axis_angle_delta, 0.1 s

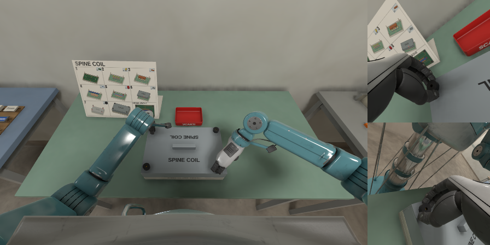R 305 -150 103, 1 0 -100, -59 81 0, 19, tips 16 29 124, 24 63 125, 6 64 125. L 484 147 103, -1 -1 -100, -97 -25 1, 19, tips 14 -29 124, 24 -64 125, 6 -63 125. Base. Head 0 53. Camera 101 0 667, 60 0 -80, 0 -100 0

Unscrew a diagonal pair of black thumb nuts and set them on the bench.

right position: -0.1 0.2 0.0; rotation: 0.00 0.02 1.00 27.8; gripper: 0.4; thumb: 0.0 1.4 -0.4; index: -0.1 -0.5 -0.1; middle: -0.1 -0.6 -0.2
left position: 0.0 -0.1 0.0; rotation: 0.02 -0.02 1.00 27.5; gripper: 0.4; thumb: 0.2 -1.4 -0.4; index: -0.1 0.6 -0.2; middle: 0.0 0.8 -0.3
